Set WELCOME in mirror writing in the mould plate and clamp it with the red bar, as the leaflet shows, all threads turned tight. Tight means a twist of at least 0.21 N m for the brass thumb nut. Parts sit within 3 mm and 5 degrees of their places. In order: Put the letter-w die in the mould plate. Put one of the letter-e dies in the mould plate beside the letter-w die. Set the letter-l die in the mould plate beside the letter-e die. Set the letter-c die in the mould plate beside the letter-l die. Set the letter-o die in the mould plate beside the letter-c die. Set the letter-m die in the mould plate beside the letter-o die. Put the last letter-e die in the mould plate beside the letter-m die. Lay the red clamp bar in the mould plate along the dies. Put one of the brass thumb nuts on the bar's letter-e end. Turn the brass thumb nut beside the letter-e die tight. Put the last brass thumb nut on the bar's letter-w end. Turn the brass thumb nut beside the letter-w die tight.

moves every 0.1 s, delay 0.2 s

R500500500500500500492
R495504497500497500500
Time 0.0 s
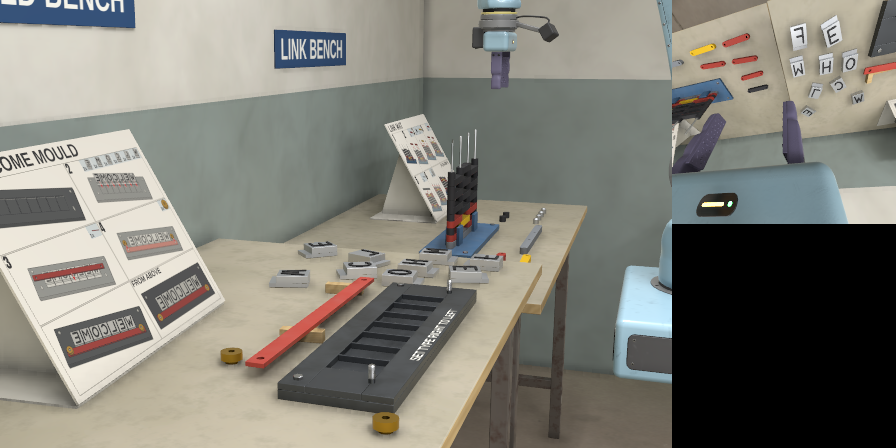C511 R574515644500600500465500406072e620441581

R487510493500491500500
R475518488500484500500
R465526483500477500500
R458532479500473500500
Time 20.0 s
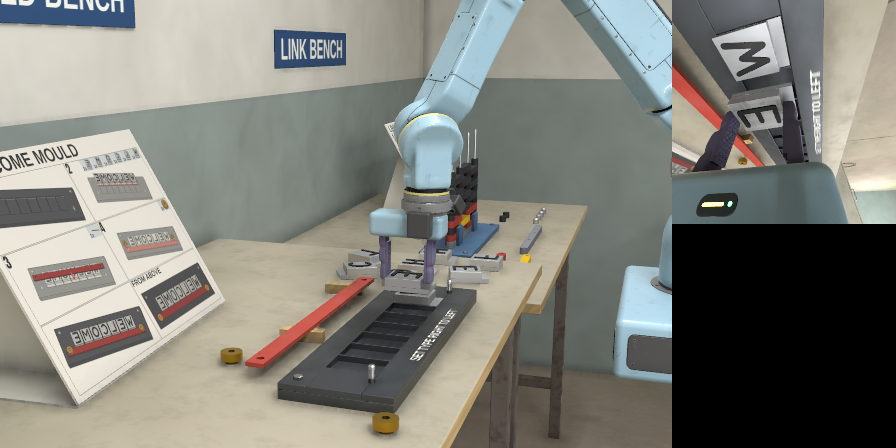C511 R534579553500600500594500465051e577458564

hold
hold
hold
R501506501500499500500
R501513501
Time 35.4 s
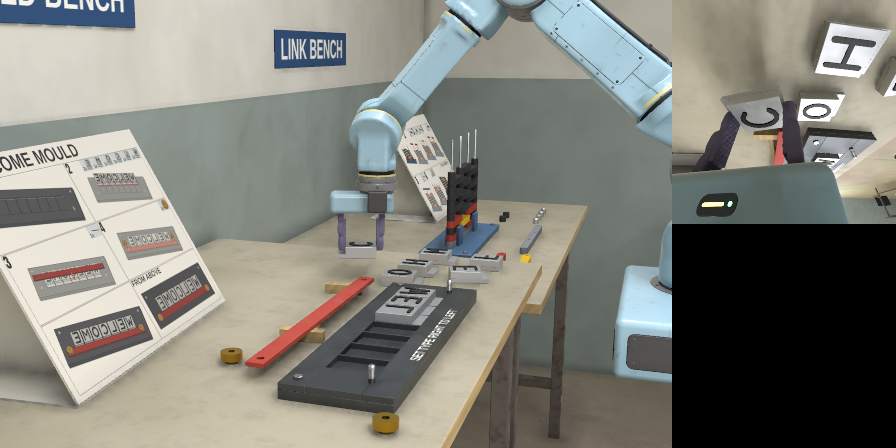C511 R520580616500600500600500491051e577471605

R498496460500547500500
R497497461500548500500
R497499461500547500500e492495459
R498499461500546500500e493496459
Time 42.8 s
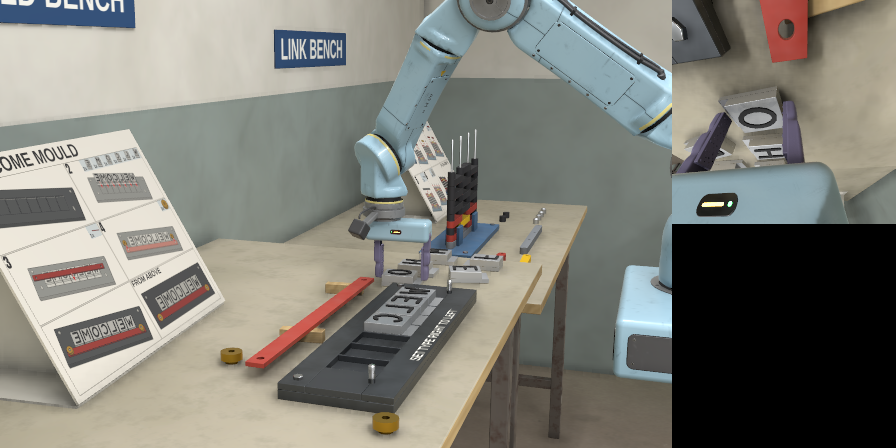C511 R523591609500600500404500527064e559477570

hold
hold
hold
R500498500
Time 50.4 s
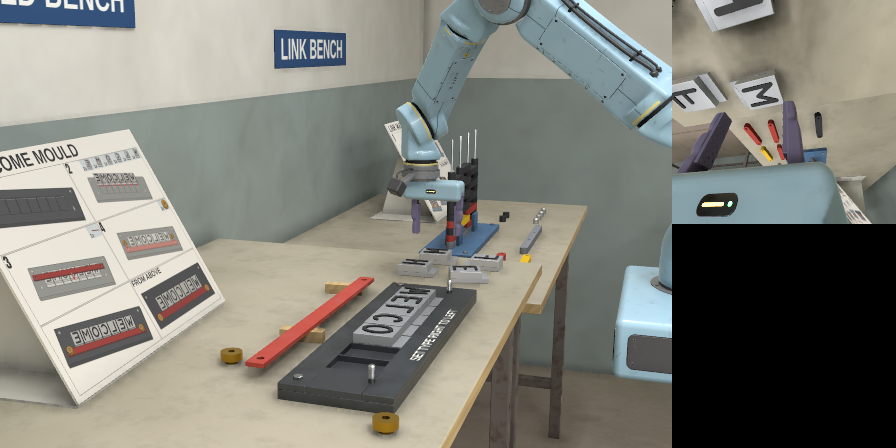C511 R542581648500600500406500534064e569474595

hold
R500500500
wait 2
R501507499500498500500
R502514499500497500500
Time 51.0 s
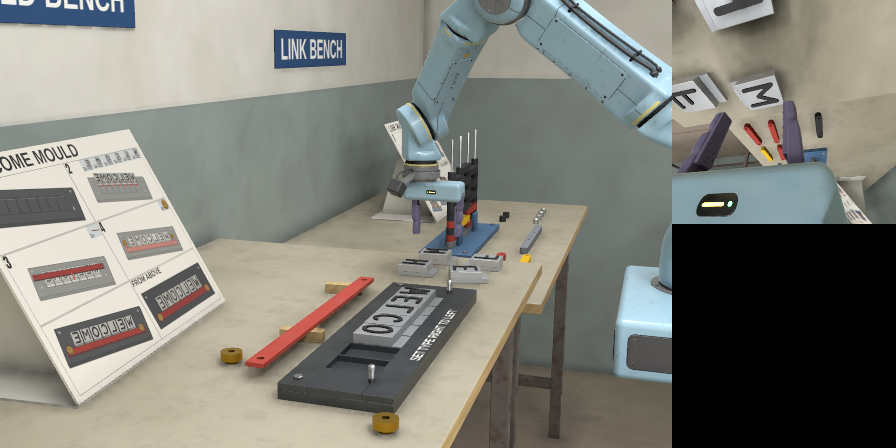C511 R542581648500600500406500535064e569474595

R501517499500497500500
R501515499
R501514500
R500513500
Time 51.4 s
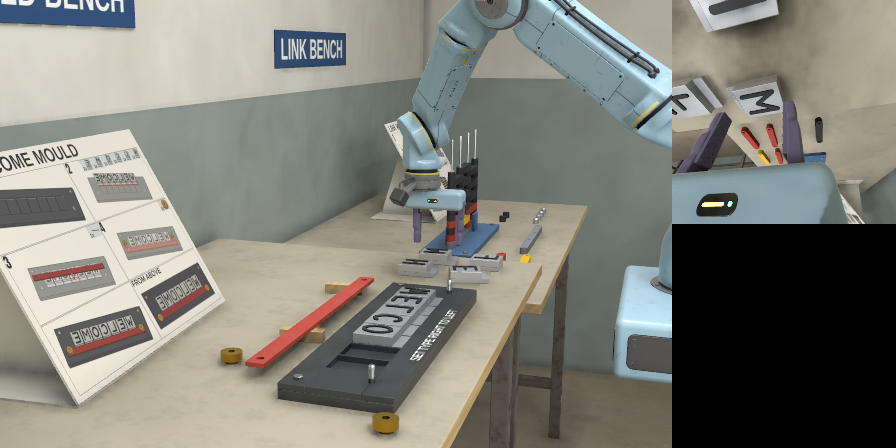C511 R542586648500600500405500531064e568476597

R500509500
R500502500
hold
hold
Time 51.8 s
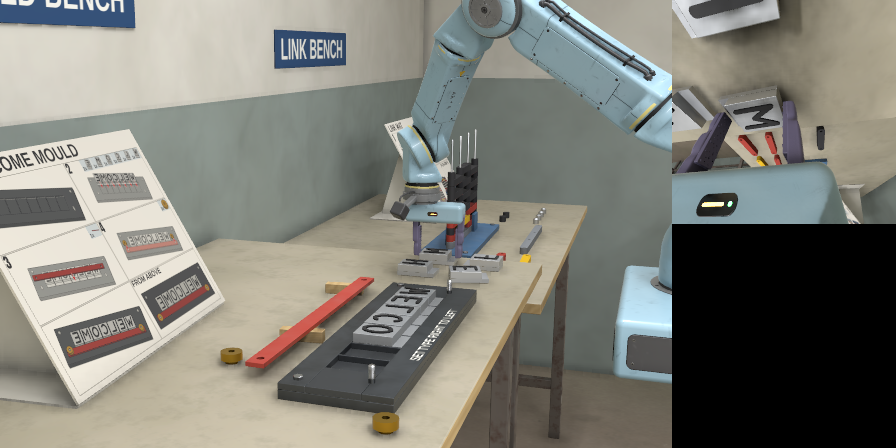C511 R543591648500600500405500531064e566479599

R500500500500500500477
hold
hold
hold
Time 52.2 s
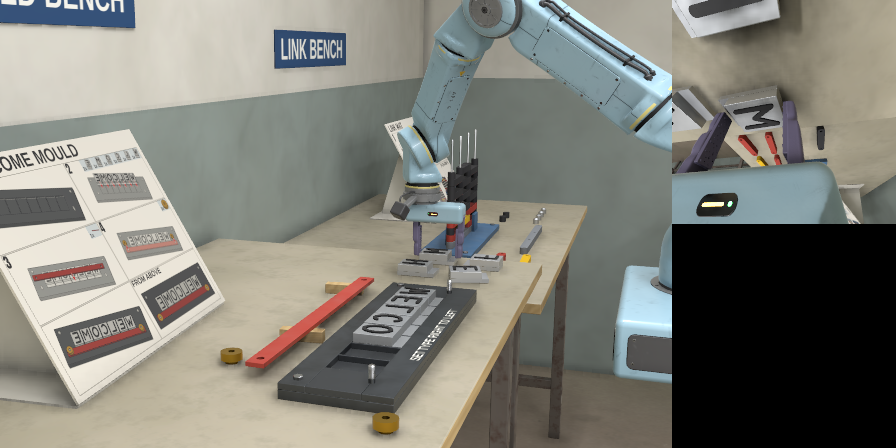C511 R543591648500600500405500531064e566479598

hold
hold
R500498500
R500488499
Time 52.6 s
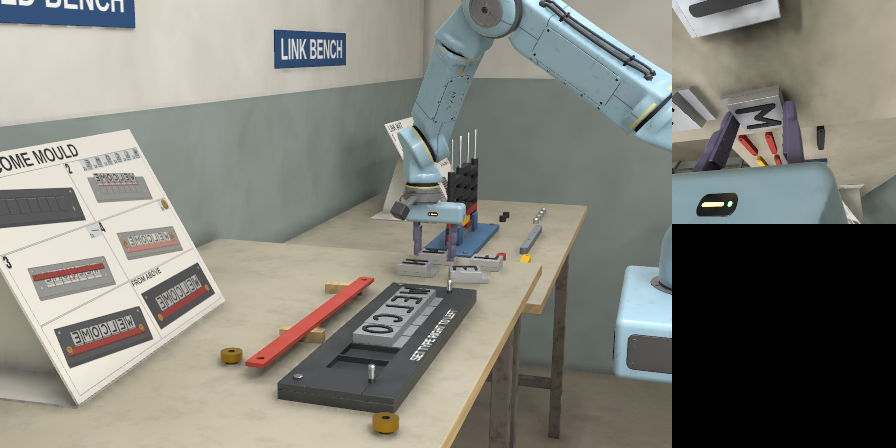C511 R543591648500600500405500531051e566479598

R499476495
R495468480
R490467464
R487475450
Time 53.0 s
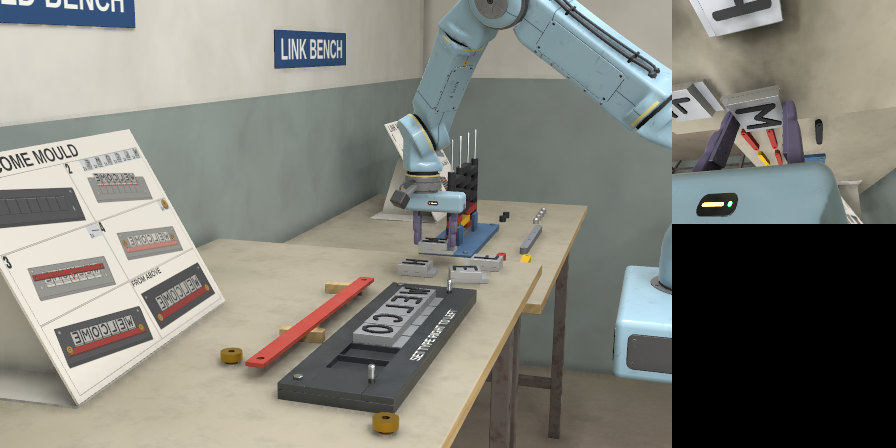C511 R542584646500600500405500531051e568475596

R486487442
R485496440500501499500
R484499440
R485499439
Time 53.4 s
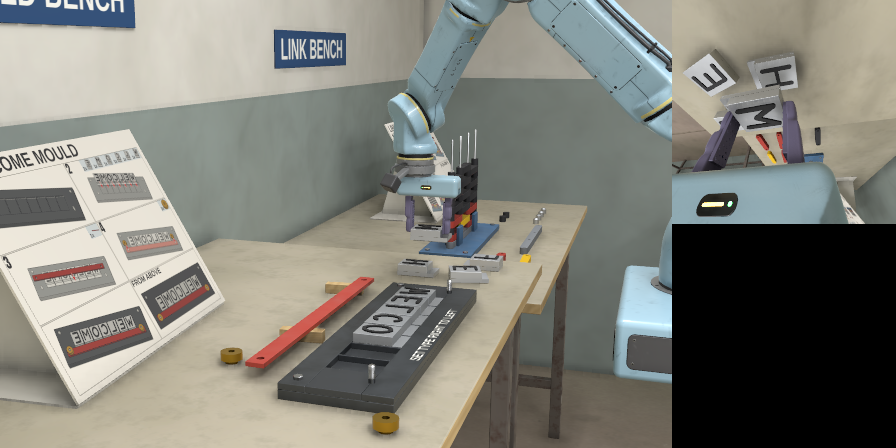C511 R536575624500600500405500531051e570466580

R485499438
R485500439e501500457
R484500439500501500500
R485500440
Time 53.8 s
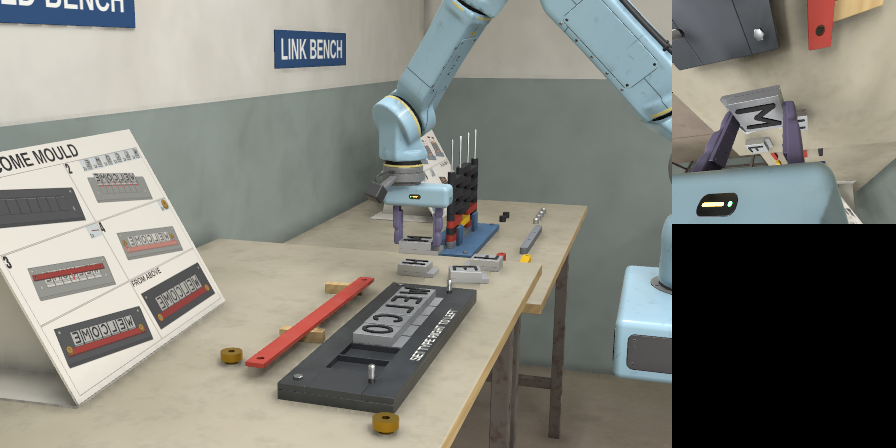C511 R528575595500600500405500532051e570464557

R485499440
R484499438
R485500440
R485500440
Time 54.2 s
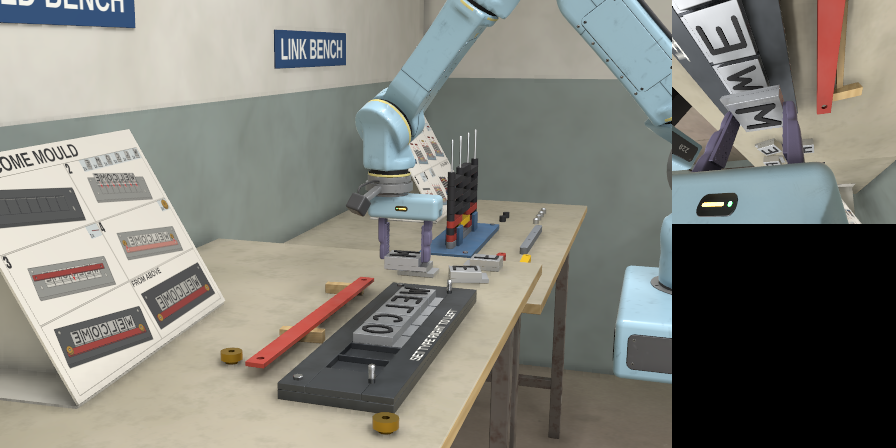C511 R521575568500600501406500533051e572466540

R485500439
R485499440499501500500
R486499441
R485501439
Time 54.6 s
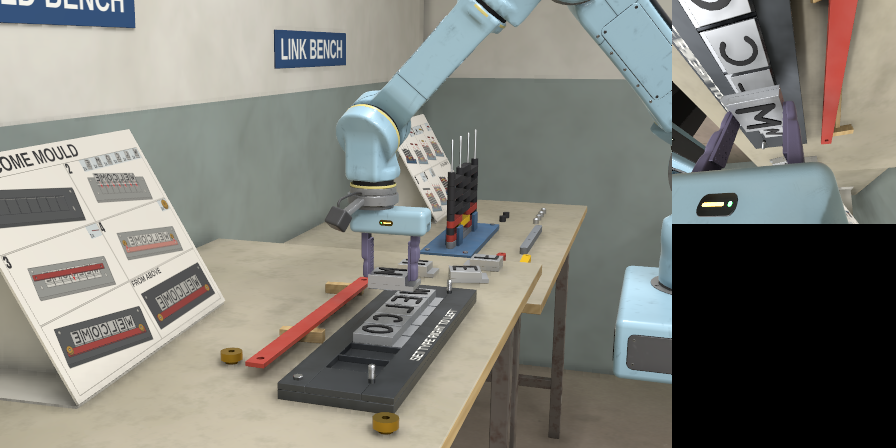C511 R514575545500600501406500533051e573469528

R486503442
R488507452500500500500
R491509464
R494510480
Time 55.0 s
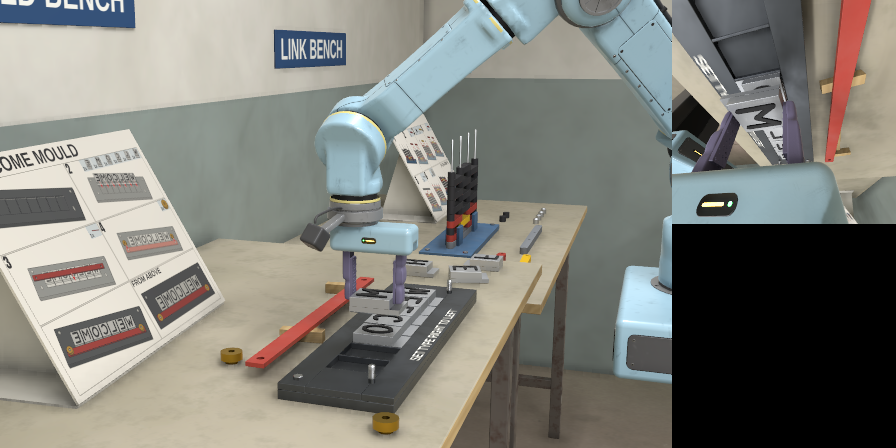C511 R508576520500600500406500534051e574476515

R498508493
R500504500
hold
hold
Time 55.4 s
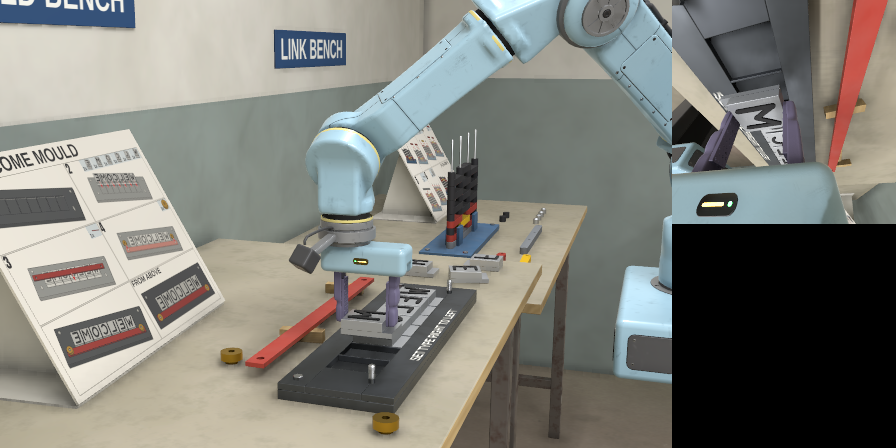C511 R505580512500600500406500534051e573482510

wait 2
R499506501500501500500
R498512502
R499515501
R500513500
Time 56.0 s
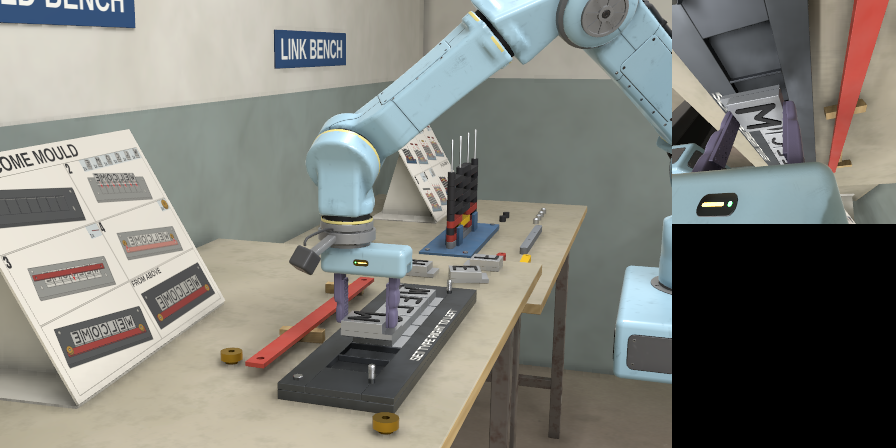C511 R505582513500600500406500535051e571484509

R501511500
R500509500
hold
hold
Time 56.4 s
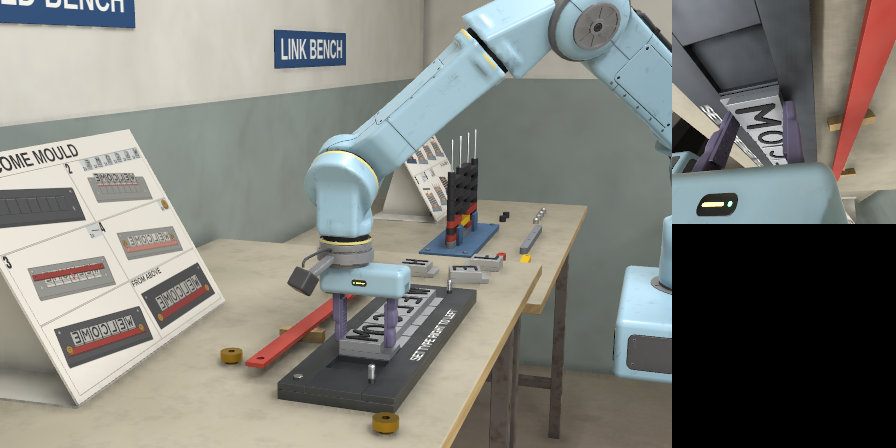C511 R505587513500600500406500535051e570486509

R500501500500500500513
hold
hold
hold
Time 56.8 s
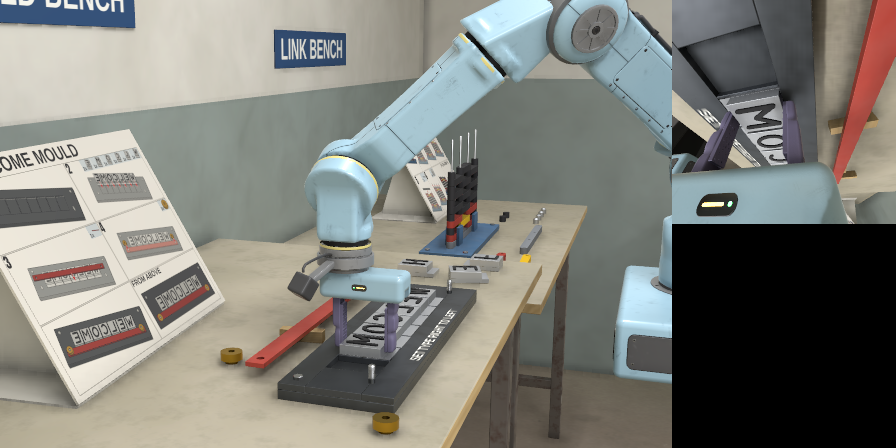C511 R505588513500600500406500535055e570486509

hold
R499499500
R499497501
R499488502
R502479506
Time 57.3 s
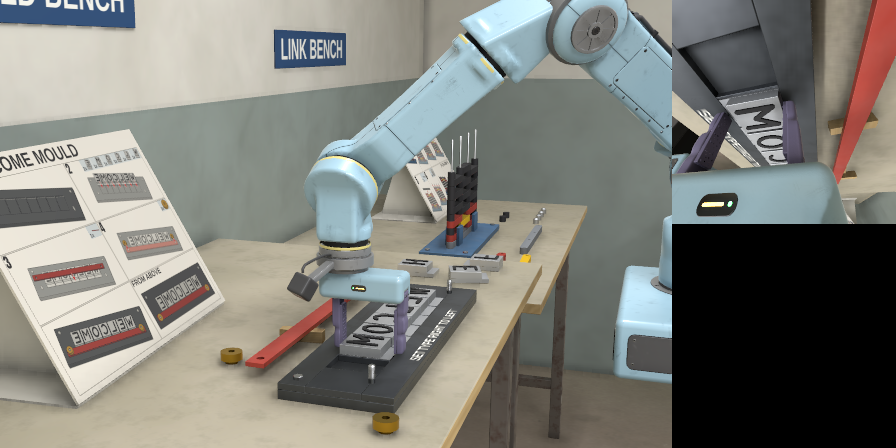C511 R505588513500600500406500535064e570486509

R509473521500499500500
R516475538500497500500
R520482550500496500500
R523492553500496500500
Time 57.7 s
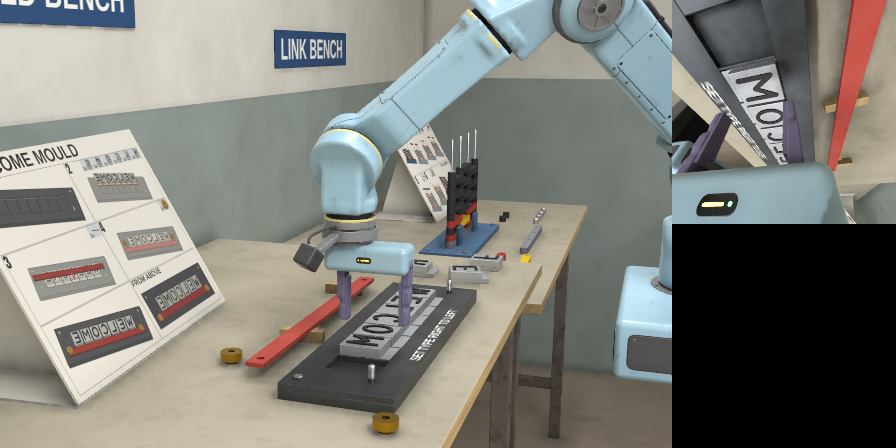C511 R509577522500600500406500533064e573477515

R524498555500496500500
R524499556500496499500
R524500556500496499500
R524500556501496500500
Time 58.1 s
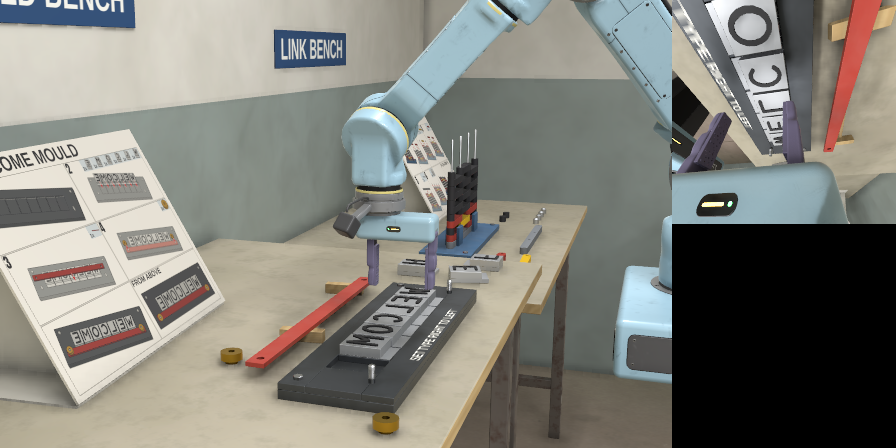C511 R518575542500600500404500528064e575469525

R524500556501496500500
R524500556500496500500
R524500556500496500500
R524500557500496500500
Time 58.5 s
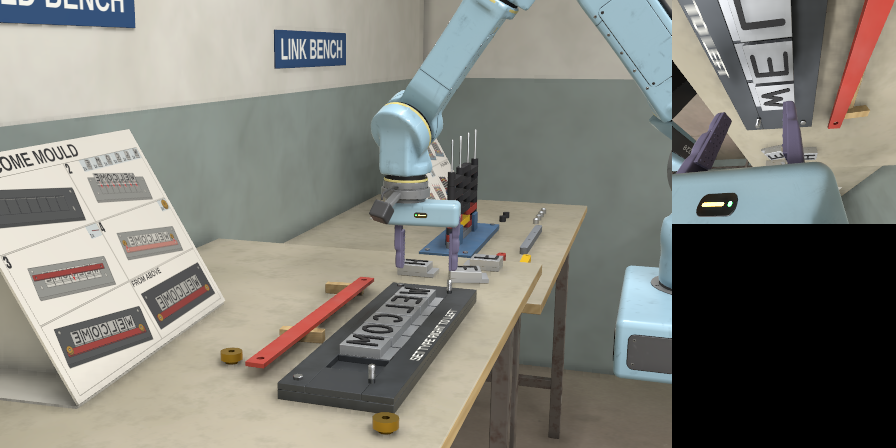C511 R529575566500600500402500521064e576462540

R524500555500496499500
R523501555501496499500
R523502554501496500500
R523504554500496500500
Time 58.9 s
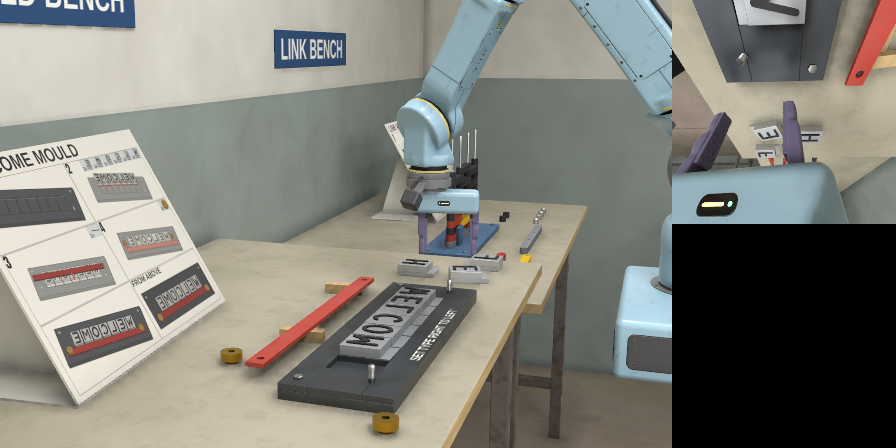C511 R540575590500600500401500515064e577459557

R520507546500497500500
R514510532500498500500
R507509516
R503508507
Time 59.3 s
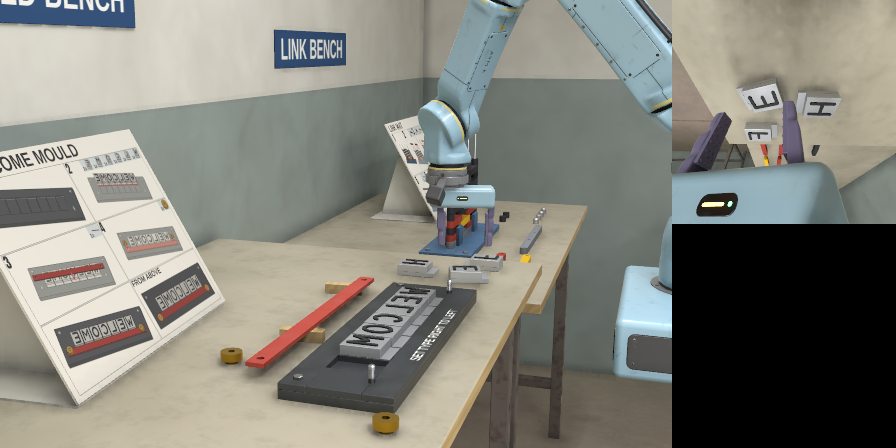C511 R549578611500600500400500510064e578459573

hold
hold
hold
hold
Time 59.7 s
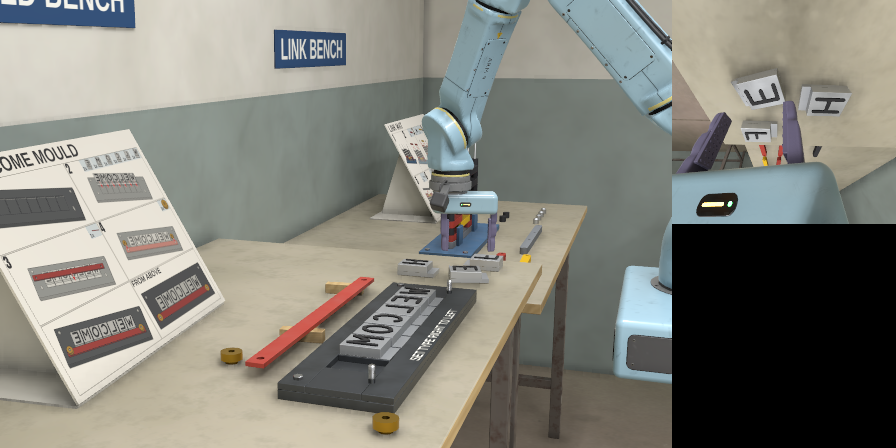C511 R551580614500600500400500509064e577460578

hold
R500508499500499500500
R500515499500498500500
R500517499500498500500
R501515500
R500514500
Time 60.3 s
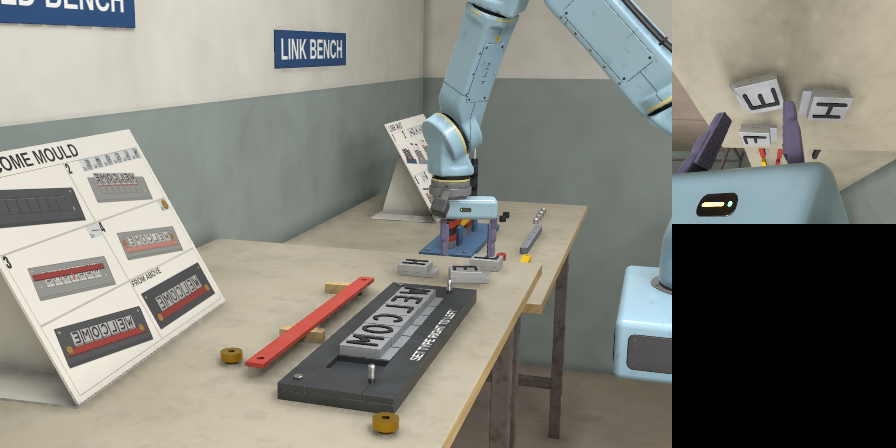C511 R551585613500600500400500507064e574463581

R500513500
R500508500
hold
R500500500
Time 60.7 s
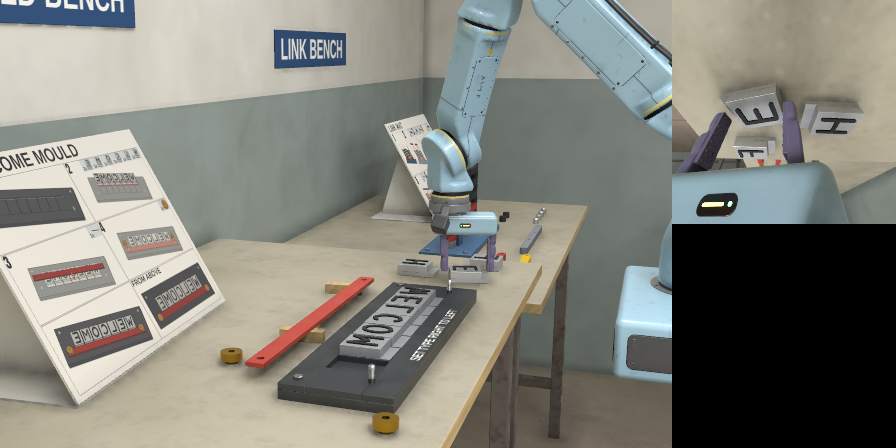C511 R551590613500600500400500507064e572466583

hold
R500500500500500500477
hold
hold
hold
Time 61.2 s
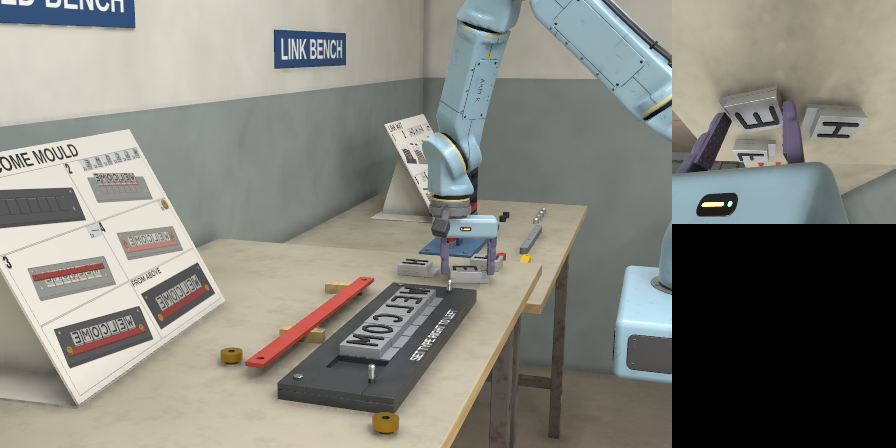C511 R551591613500600500400500507062e572466584

hold
hold
R500498500
R499488499
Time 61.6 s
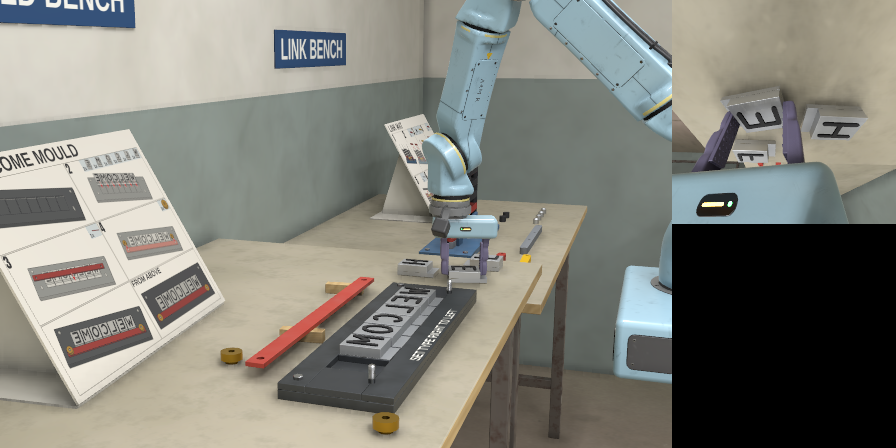C511 R551591613500600500400500507051e572466584

R498477496
R493469482500501500500
R487467468500502499500
R481474454500503499500
